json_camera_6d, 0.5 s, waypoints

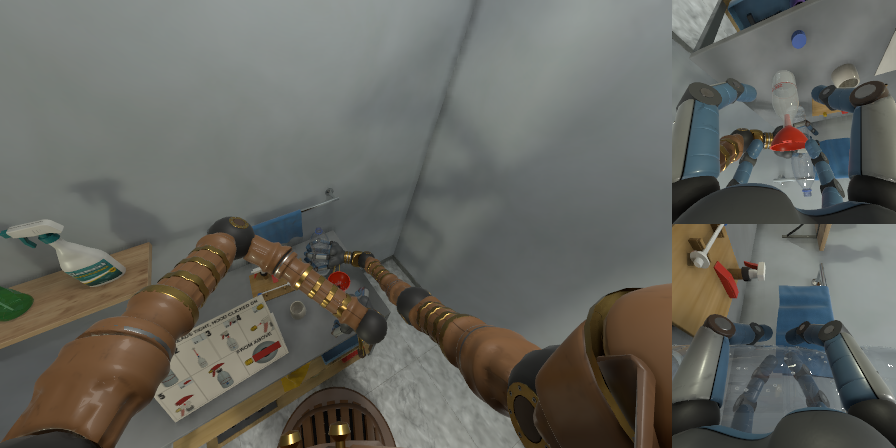R -136 134 1077, -99 -12 12, 12 -99 -6, 35, tips 0 -35 175, 22 -5 173, -6 20 174, -31 3 174. L 44 317 843, -16 20 97, -62 74 -26, 109, tips 0 64 178, 64 0 178, 0 -64 178, -64 0 179. Base. Camera 1038, 0 -68 -74
{"right": {"position": [-0.136, 0.134, 1.077], "rotation": [-0.125, 0.042, -0.991, 0.119, -0.991, -0.057], "gripper": 0.035, "thumb": [0.000, -0.035, 0.175], "index": [0.022, -0.005, 0.173], "middle": [-0.006, 0.020, 0.174], "ring": [-0.031, 0.003, 0.174]}, "left": {"position": [0.044, 0.317, 0.843], "rotation": [0.769, 0.640, -0.006, -0.620, 0.742, -0.255], "gripper": 0.109, "thumb": [0.000, 0.064, 0.178], "index": [0.064, 0.000, 0.178], "middle": [0.000, -0.064, 0.178], "ring": [-0.064, 0.000, 0.179]}, "base": [0.000, 0.000, 0.000]}

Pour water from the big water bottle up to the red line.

{"right": {"position": [-0.136, 0.133, 1.078], "rotation": [-0.128, 0.042, -0.991, 0.116, -0.992, -0.057], "gripper": 0.079, "thumb": [0.000, -0.057, 0.178], "index": [0.053, -0.001, 0.178], "middle": [-0.001, 0.053, 0.177], "ring": [-0.053, 0.000, 0.178]}, "left": {"position": [0.032, 0.258, 0.834], "rotation": [0.284, 0.874, -0.394, -0.957, 0.230, -0.177], "gripper": 0.109, "thumb": [0.000, 0.064, 0.178], "index": [0.065, 0.000, 0.178], "middle": [0.000, -0.064, 0.178], "ring": [-0.064, 0.000, 0.179]}, "base": [0.000, 0.000, 0.000]}
